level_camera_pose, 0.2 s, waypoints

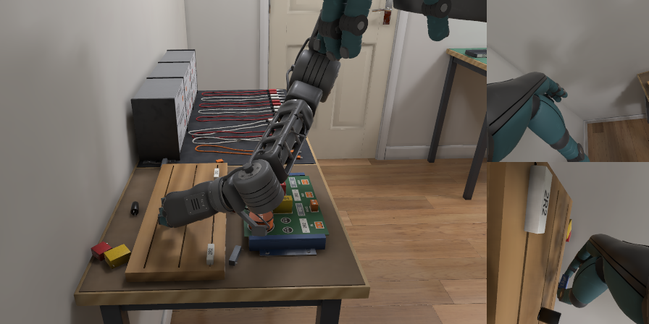R -150 463 680, -45 50 74, -85 0 -52, 11, tips 15 28 124, 15 64 125, 7 44 64, -10 41 57. L 118 55 339, 0 100 0, 90 0 43, 96, tips 15 12 123, 21 -106 124, 4 -106 125, -13 -107 122. Base. Camera 514, 0 45 89, 100 1 0
R462616420455550574415500448011t500500500i500500500m500500500r500500500 L529514335500600500590500543096t500500500i500500500m500500500r500500500 B500500500

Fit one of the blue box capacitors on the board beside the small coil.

R464610421454549574415499447000t501512497i502486496m500501500r500501499
